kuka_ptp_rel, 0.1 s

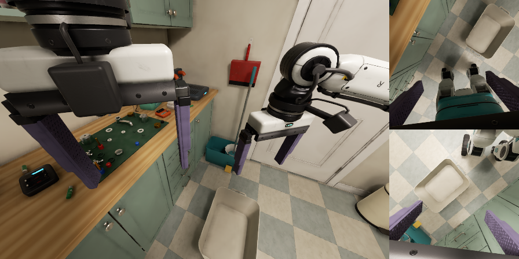R joints 112 65 -90 126 -71 101 -117, 340 -262 199, 0 0 -100, 0 100 0, 128. L joints 126 19 -82 103 -51 100 -90, 304 28 324, 0 0 -100, 0 -100 0, 128. Torso joints 395. Base. Head -15 37. Camera 154 -23 499, 78 -20 -60, -25 -97 0

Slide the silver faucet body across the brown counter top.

R: PTP_REL {A1 -0.02, A2 -0.14, A3 0.00, A4 -0.02, A5 0.00, A6 -0.04, A7 0.11}
L: PTP_REL {A1 -0.02, A2 0.12, A3 0.02, A4 0.06, A5 -0.01, A6 0.04, A7 -0.04}
SET_base({forward -2.3, left 0.1, turn_left 2.26})
